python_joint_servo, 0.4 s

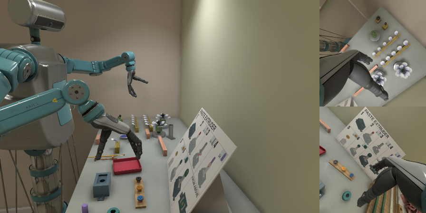R joints -16 61 24 126 55 -73 21, 382 -420 1071, 0 0 -100, 100 0 0, 96, tips 15 -12 123, 21 106 124, 4 106 125. L joints 74 59 -58 101 -103 98 35, 513 359 1162, 75 -2 -66, 66 -2 75, 96, tips 15 12 123, 21 -106 124, 4 -106 125. Torso joints 430. Base. Camera 408 -1007 1356, 17 96 -22, 99 -17 1
right.servo_j([-0.278, 1.058, 0.418, 2.199, 0.959, -1.277, 0.374])
right.gripper.move(0.096)
right.move_thumb(0.015, -0.012, 0.123)
right.move_index(0.021, 0.106, 0.124)
right.move_middle(0.004, 0.106, 0.125)
left.servo_j([1.299, 1.038, -1.014, 1.765, -1.806, 1.705, 0.615])
left.gripper.move(0.096)
left.move_thumb(0.015, 0.012, 0.123)
left.move_index(0.021, -0.106, 0.124)
left.move_middle(0.004, -0.106, 0.125)
torso.move(0.430)
base.move(0.000, 0.000, 0.000)

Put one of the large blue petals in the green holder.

right.servo_j([-0.277, 1.027, 0.468, 2.227, 0.963, -1.314, 0.355])
left.servo_j([1.287, 1.048, -0.961, 1.802, -1.807, 1.733, 0.627])
torso.move(0.386)
